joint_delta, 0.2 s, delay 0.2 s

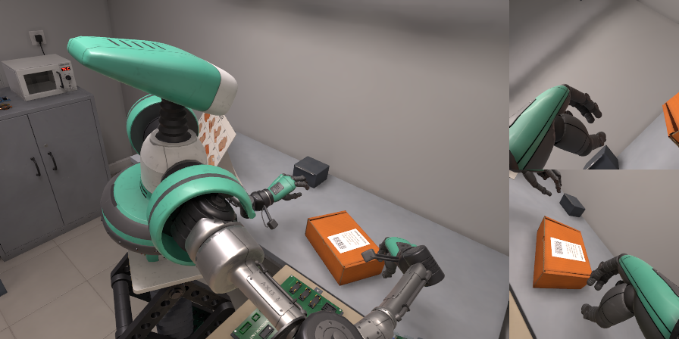R joints 62 75 -68 99 117 -45 -51, 498 -268 171, 13 18 -98, 54 81 22, 30, tips 15 24 125, 24 69 126, 6 70 125, -10 40 66, -21 39 60. L joints 25 43 -70 117 -66 -78 88, 475 129 148, 85 24 -46, -49 7 -87, 21, tips 15 -29 125, 24 -65 126, 6 -65 125, -10 -40 66, -21 -39 59. Torso joints 321. Base. Camera -92 -680 843, 36 77 -54, 92 -39 5

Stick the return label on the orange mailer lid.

done
